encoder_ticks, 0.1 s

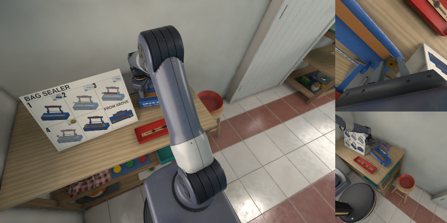R joints -4 50 70 0 59 -50, 596 41 97, 0 0 -100, -81 59 0, 35. Torso joints 488. Base. Head -22 54. Camera 9 127 724, 54 -22 -81, -37 -93 0
1999,2622,2847,2049,2719,1483,35,488,0,0,2048,1801,2667

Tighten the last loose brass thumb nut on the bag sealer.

1998,2621,2850,2046,2717,1181,35,488,0,0,2048,1801,2667
